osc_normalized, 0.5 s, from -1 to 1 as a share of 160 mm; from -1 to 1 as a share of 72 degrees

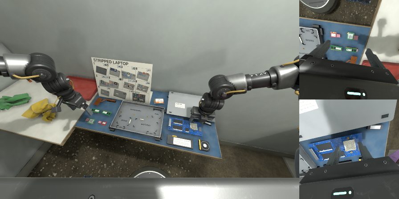R 434 -286 65, 5 -1 -100, -19 -98 0, 55. L 458 388 143, 0 0 -100, 31 95 0, 110. Base. Head 0 50. Camera 127 0 641, 64 0 -77, 0 -100 0

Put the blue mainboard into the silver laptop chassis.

[-0.001, -0.005, -0.054, 0.001, -0.001, -0.005, 0.01, 0.000, 0.000, 0.000, 0.000, 0.000, 0.000, -1.00, 0.000, 0.000, 0.000, 0.000, 0.000]
